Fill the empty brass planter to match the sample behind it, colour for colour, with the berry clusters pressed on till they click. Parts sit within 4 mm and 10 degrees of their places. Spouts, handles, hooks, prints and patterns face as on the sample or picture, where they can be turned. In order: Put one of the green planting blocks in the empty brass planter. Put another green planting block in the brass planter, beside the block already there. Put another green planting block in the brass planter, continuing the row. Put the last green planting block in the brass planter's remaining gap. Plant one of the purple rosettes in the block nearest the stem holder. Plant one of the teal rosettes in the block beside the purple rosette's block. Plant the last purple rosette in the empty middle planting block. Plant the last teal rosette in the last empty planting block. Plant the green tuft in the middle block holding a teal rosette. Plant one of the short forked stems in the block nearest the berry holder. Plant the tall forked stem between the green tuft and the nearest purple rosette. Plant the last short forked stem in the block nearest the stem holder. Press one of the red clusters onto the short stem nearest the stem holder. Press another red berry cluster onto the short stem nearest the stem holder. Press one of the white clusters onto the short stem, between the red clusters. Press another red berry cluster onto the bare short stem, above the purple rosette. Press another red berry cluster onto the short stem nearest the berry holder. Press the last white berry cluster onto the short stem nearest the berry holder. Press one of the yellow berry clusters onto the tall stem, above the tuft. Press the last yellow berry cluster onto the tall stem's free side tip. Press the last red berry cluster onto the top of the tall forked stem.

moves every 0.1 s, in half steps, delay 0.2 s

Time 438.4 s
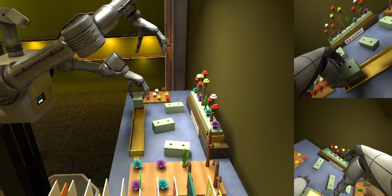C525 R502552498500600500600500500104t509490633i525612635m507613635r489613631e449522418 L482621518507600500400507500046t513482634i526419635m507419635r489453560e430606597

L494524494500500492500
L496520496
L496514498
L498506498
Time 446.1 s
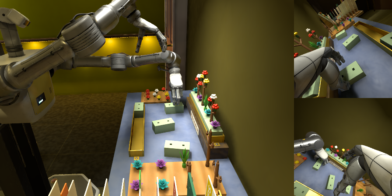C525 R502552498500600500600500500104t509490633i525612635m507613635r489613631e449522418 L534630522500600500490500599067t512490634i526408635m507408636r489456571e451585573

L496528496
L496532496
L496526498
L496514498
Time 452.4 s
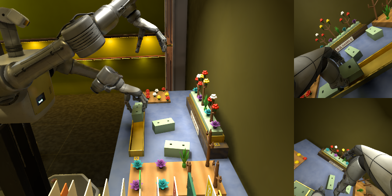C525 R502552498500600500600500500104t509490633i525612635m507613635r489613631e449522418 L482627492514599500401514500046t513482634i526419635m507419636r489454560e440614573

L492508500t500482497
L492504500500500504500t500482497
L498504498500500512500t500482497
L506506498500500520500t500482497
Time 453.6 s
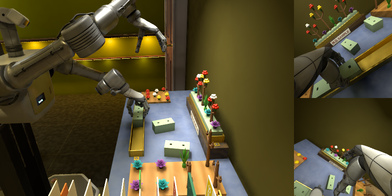C525 R502552498500600500600500500104t509490633i525612635m507613635r489613631e449522418 L483636493500600500400500500046t513481634i526419636m507419636r489454560e438616574

Lt499482497
Lt499482497
Lt499486498i499507499m500507498
Lt500495500i500502500m500502500
Lt500501500i500499500m500499500
hold
Li500499500m500499500
Lt500501500i500499500m500499500
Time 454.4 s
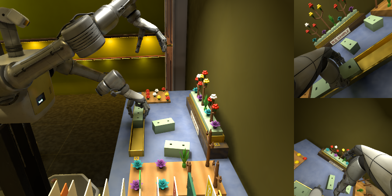C525 R502552498500600500600500500104t509490633i525612635m507613635r489613631e449522418 L483637493500600500400500500050t513484634i526417636m507417636r489454560e438617575

Lt500502500i500497500m500497500
Lt499506500i500493500m500493500r500501503
Lr500501506
Lt500502500m500496499r500501506
Lr500501506
Lr500501505
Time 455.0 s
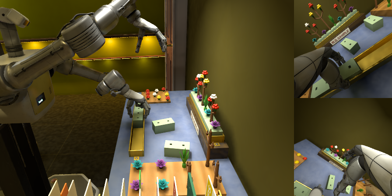C525 R502552498500600500600500500104t509490633i525612635m507613635r489613631e449522418 L483637493500600500400500500062t512489634i526411636m507411636r489455565e438617575

Lr500501504
Li499500500
hold
hold
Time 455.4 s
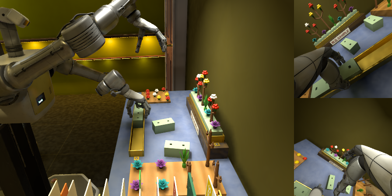C525 R502552498500600500600500500104t509490633i525612635m507613635r489613631e449522418 L483637493500600500400500500062t512488634i526411636m507410635r489456571e438617575

hold
R496500502504502502500
R492504508510504504500e502504498
R486508514516504506500e502504494
R480510520524508510500e502506490
R476512526532512516500e502508486
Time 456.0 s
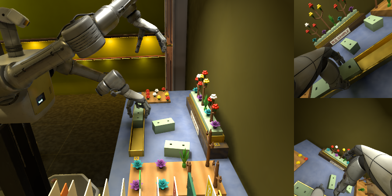C525 R501553499498600504600502498104t509490633i525612635m507613635r489613631e449522417 L483637493500600500400500500062t512488634i525410636m507410635r489456571e438617575

R472512532538516520500e502508484
R466510536544520526500e502510480
R460508540550526534500e502512478
R458504540554532542500e502512474
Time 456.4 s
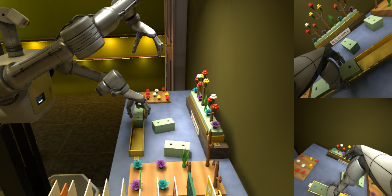C525 R496555507488595529598516490104t509490633i525612635m507613635r489613631e449523413 L483637493500600500400500500062t512488634i525410636m507410635r489456571e438617575

R456496540558540550500e500512468
R458486540562546560500e500512470
R462476540562554570500e500514470
R468466538562560580500e498510472
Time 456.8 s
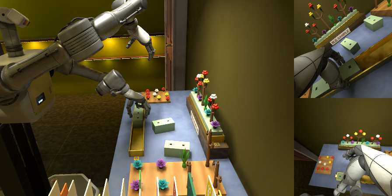C525 R486555517473569567583552480104t509490633i525612635m507613635r489613631e448525407 L483637493500600500400500500062t512488634i525410636m507410635r489456571e438617575

R476454536562566590500e496504472
R488444532560568600500e494500478
R502438530556570606500e494494486
R514438528552572610500e492486494
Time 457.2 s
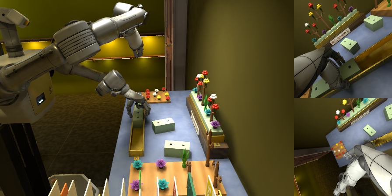C525 R481547526482524595538591484104t509490633i525612635m507613635r489613631e447525403 L483637493500600500400500500062t512488634i525410636m507410635r489456571e438617575

R528442524548572612500e488476500
R538450518546572614500e486470506
R550464508542574614500e484466510
R558482496540578614500e482464514
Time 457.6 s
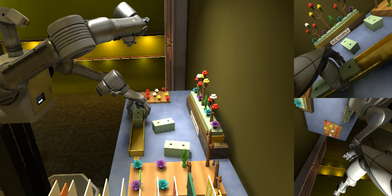C525 R488532532538491592454584528104t509490633i525612635m506613635r489613631e444518402 L483637493500600500400500500062t512488634i525410636m507410635r489456571e438617575

R566500482538582612500e480464514
R568518468536584608500e480464514
R566534454536586604500
R560548438536588600500
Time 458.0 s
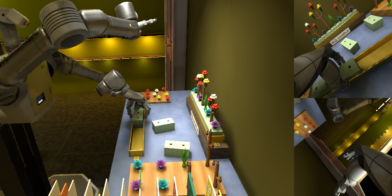C525 R501530531577515562436528572104t509490633i525612635m506613635r489613631e440511404 L482637493500600500400500500062t512488634i525410636m507410635r489456571e438617575

R550558426536590592500e478468510
R540562414534592584500e480472510
R528566408530592576500e478472512
R518564404526590568500e476470514
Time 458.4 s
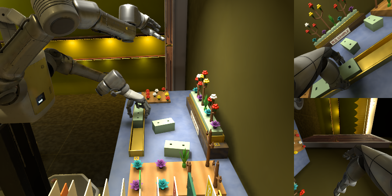C525 R514542517574563522493475596104t509490633i525612635m506613635r489613631e435503407 L483637493500600500400500500062t512488634i525410636m507410635r489456571e438617575

R506562404522586560500e478470516
R494556406520582552500e478472516
R486550412516578544500e480476516
R482544420512570536500e484480514
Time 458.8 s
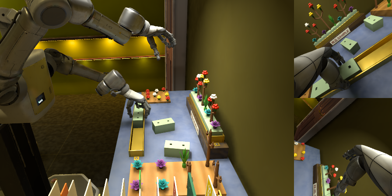C525 R517559494535594500571474565104t509490633i525612635m506613635r489613631e429496408 L483637493500600500400500500062t512488634i525410636m507410635r489456571e438617575

R478538428510562530500e486484514
R478530438506554524500e488486512
R478522450504544518500e492490512
R482514464502532512500e496494510
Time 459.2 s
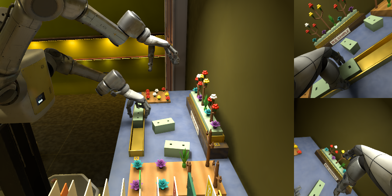C525 R513568478509600499597491521104t509490633i525612635m506613635r489613631e425492409 L483637493500600500400500500062t512488634i525410636m507410635r489456571e438617575

R486510476500520508500e500498508
R492504486500510506500e502500506
R496500496500504502500e504502506
hold
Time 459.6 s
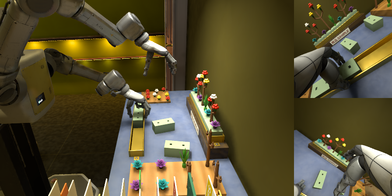C525 R510572471500600500600500500104t509490633i525612635m506613635r489613631e424490410 L483637493500600500400500500062t512488634i525410636m507410635r489456571e438617575

hold
hold
hold
R496496498
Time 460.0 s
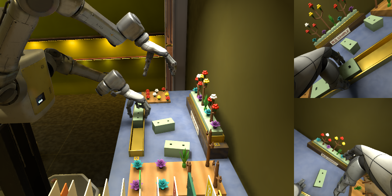C525 R510572471500600500600500499104t509490633i525612635m506613635r489613631e424490410 L483637493500600500400500500062t512488634i525410636m507410635r489456571e438617575

R494496498
hold
hold
hold
hold
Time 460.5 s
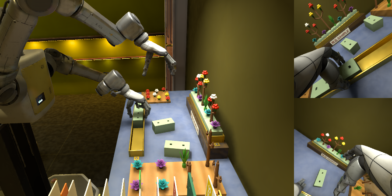C525 R509572471500600500600500499104t509490633i525612635m506613635r489613631e423490410 L483637493500600500400500500062t512488634i525410636m507410635r489456571e438617575

Rr500495501
Rr499471498
Ri501500500r499437474
Rr500440447
Rr505469450
Rr501494473
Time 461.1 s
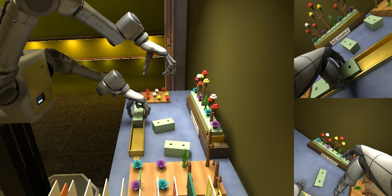C525 R509572471500600500600500499104t509490633i526612635m506613635r488549603e423490410 L483637493500600500400500500062t512488634i525410636m507410635r489456571e438617575

Rr500499492
Rr500500494
Re512514492
Re528534468
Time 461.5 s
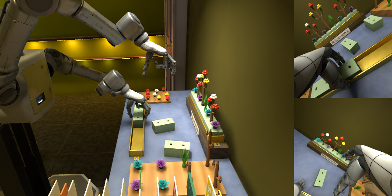C525 R509572471500600500600500499104t509490633i526612635m506613635r489542575e423490410 L483637493500600500400500500062t512488634i525410636m507410635r489456571e438617575

Re540552450
Re546562448
Re544566452
Re544570458
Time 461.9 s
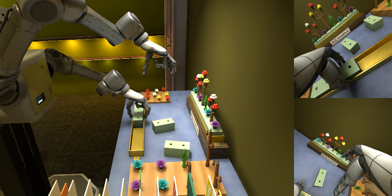C525 R509571471500600500600500499104t509490633i526612635m506613635r489543571e427495404 L483637493501600500400501500062t512488634i525410636m507410635r489456571e438617575

Re542572464
Re542576470
Re532560482
hold
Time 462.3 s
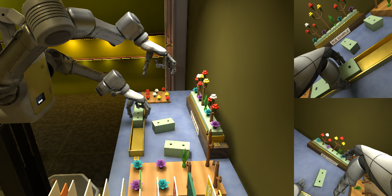C525 R509571471500600500600500499104t509490633i526612635m506613635r489543571e435509394 L483637493501600500400501500062t512488634i525410636m507410635r489456571e438617575

hold
hold
R498504502500494500500t501505501i500497501m500497500 L498492500
R500512502500486500500t501508501i500493501m500494500 L498484500
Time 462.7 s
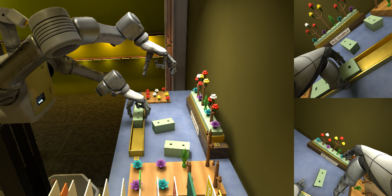C525 R509571471500600500600500499104t509490633i526612635m506613635r489543571e439516391 L482637493500600500400500500062t512488634i525410636m507410635r489456571e438617575

R502524502500476500500t502510500i500490500m500491500 L500474502
R502532502500470500500t502510500i500490499m500490500 L504466506496504500500
R502538504500466500500t502510500i500491499m500490500 L510462520488512500500
R502538504500464500500t501505500i500496500m500490500 L518460534480518500500
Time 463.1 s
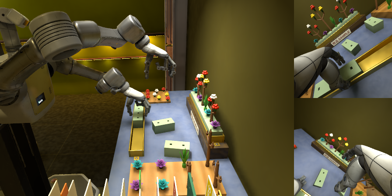C525 R510576471500600500599500514084t511502634i526601635m506603635r489543571e440520389 L483633494500600499400500501062t512488634i525410636m507410635r489456571e439615575

R500538506500462500500t501504500i500495500m500495500 L526464548476522500500
R500538504502462500500t500501500i500498500m501500500 L530466552472526500500
R502540502502464500500t500507500i500495500m500498500r500501499 L532470554472528500500
R502540502502464500500t500501500i500498500m500498500r500501500 L532472556472526500500
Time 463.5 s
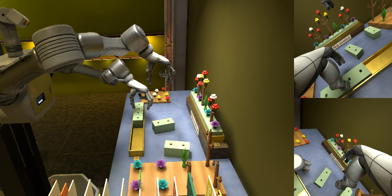C525 R511584472500600499593500538070t512508634i526594635m506594635r489543571e441525385 L487626500499599486401501514062t512488634i525410636m507410635r489456571e434613585

R502538502500464500500t500503500i500497500m500497500e508526494 L532476556472526500500
R500538502500464500500t500498500i500501500m500499500r500500501 L532480554472524500500
R500538504500464498500 L526484544478518500500
R500540502502464500500 L518490530484512500500
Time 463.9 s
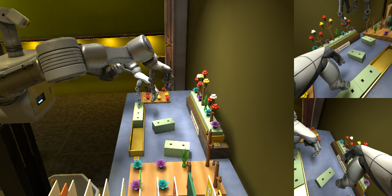C525 R511593473500600500577500563065t512511634i526591635m507592635r489544571e443533382 L495620513493593465406506535062t512488634i525411636m507410635r489456571e423610602

R502538500502462500500 L508496514492506500500
R502538500500462500500
R500540500500464500500
R500538502500464500500
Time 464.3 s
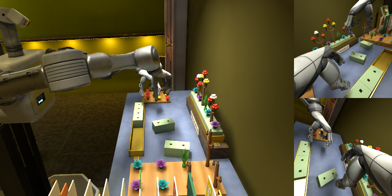C525 R512602473500600500557500582067t512509634i526593635m507592635r489544572e446540382 L498619516491591459409509540062t512488634i525411636m507410635r489456571e420609605

R500538502500464500500
R500538502500462500500e518542520
R502540502500462500500
R502538502500464500500
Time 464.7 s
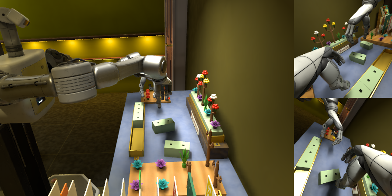C525 R513611474500600500533500594067t512509634i526593635m507592635r489544572e449549384 L497619516491591459409509540062t512488634i525411636m507410635r489456571e420609605

R500540502500464500500
R500538502500464498500
R502540502500462498500
R502538502500462500500
